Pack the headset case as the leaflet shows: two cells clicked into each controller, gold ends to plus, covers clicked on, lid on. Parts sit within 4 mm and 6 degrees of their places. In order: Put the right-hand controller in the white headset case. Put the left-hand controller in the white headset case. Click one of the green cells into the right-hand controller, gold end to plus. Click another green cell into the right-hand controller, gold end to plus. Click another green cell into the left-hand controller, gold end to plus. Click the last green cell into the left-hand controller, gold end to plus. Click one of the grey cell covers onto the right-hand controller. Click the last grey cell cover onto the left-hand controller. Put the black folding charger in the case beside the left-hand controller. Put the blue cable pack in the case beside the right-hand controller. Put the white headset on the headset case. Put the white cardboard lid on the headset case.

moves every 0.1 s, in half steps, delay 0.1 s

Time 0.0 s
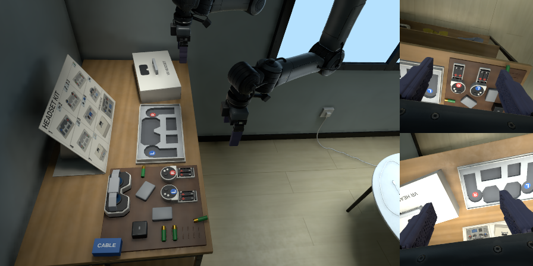C548 R494646483500600500510500401094e564608538 L538662396500600500510500401094e614615444

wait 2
Re493498507
hold
Re488498508
hold
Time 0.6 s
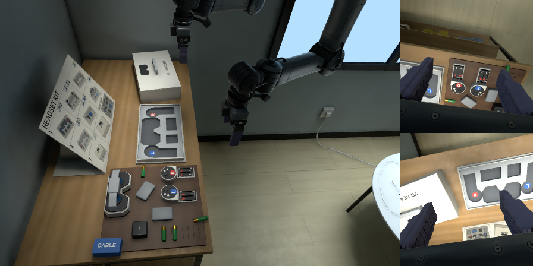C548 R494646483500600500510500401094e562608540 L538662396500600500510500401094e614615444

hold
hold
B499501497
B498503489
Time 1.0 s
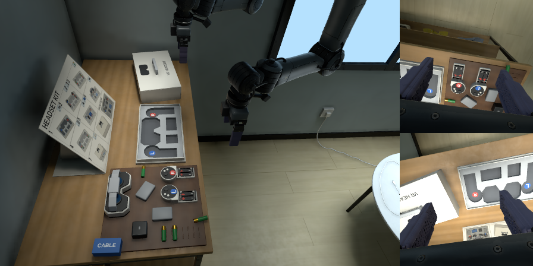C548 R494646484500600500510500400094e562608540 L538662396500600500510500401094e614615444

B495507477
B492511464
B490515454
B489518445
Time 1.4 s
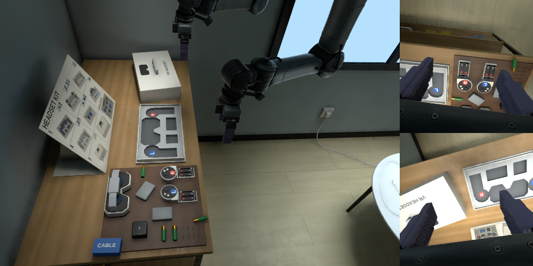C548 R497646491500600500500500400094e570608540 L531662399500600500500500400094e612615439

B488520437
B486521431
B485522427
B485523425
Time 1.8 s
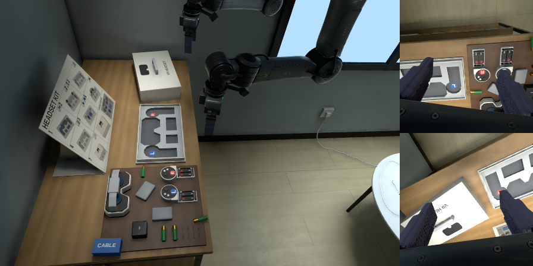C548 R504646506500600500479500402094e586608538 L519662409500600500479500402094e606615431

B486524425
B486523428
B487521433
B488519439
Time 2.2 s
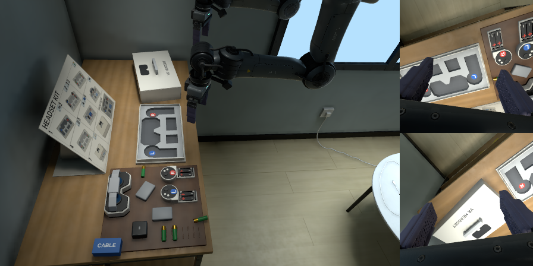C548 R516646519500600500457500410094e603608533 L508662421500600500458500409094e598615423

B489517447
B491513457
B493510468
B496506479
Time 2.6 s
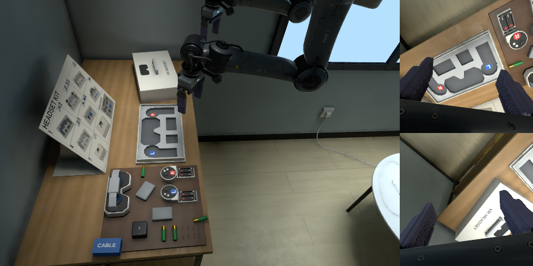C548 R524646526500600500445500416094e612608527 L503662430500600500445500416094e592615419

B498502491
hold
hold
hold
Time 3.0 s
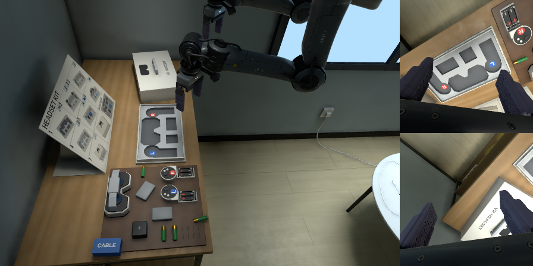C548 R525646527500600500444500417094e613608527 L503662431500600500444500417094e592615419

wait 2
R500502500 L500502500
R500512500e500512500 L500512500e500512500
R500526500e500528500 L500526500e500528500
R501540499e500538500 L501540499e500538500
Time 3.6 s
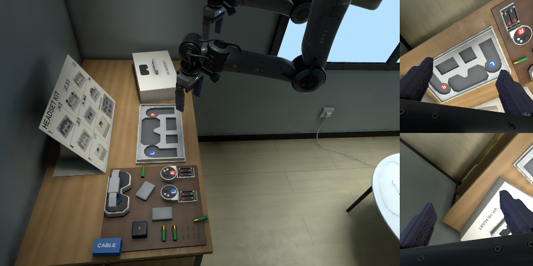C548 R525648527500600500444500417094e613611527 L502664431500600500444500417094e592618419

R500548500e501540499 L500548500e501540499
R500548500e501540499 L500548500e501540499
R500544500e501540499 L500544500e500540500
R500540500e501540499 L500540500e500540500
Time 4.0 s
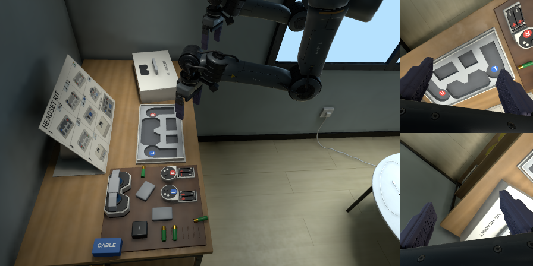C548 R525658527500600500444500417094e613620526 L503674431500600500444500417094e592627419

R500540500e500540500 L500538500e500540500
R500538500e500540500 L500538500e500540500
R500538500e500540500 L500540500e500540500
R500538500e500540500 L500538500e500540500
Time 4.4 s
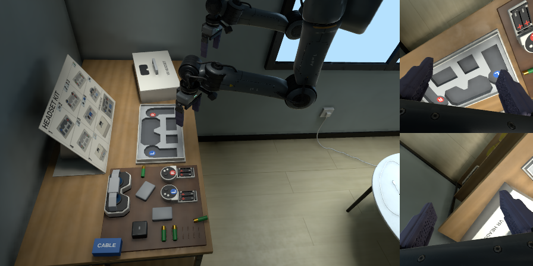C548 R525667527500600500444500417094e613629526 L503683431500600500444500417094e592636419

R500538500e500540500 L500538500e500540500
R500538500e500540500 L500538500e500540500
R500530500e500538503 L500530500e499540501
R500518500e498528504 L500518500e499530501
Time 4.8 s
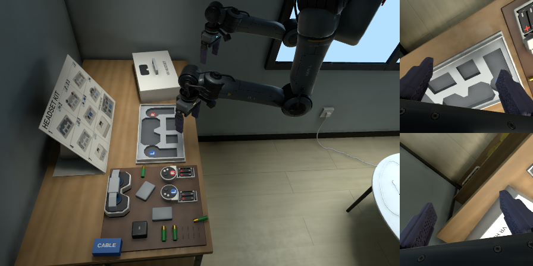C548 R525676527500600500444500417094e613638527 L503692431500600500444500417094e592645419

hold
hold
hold
hold
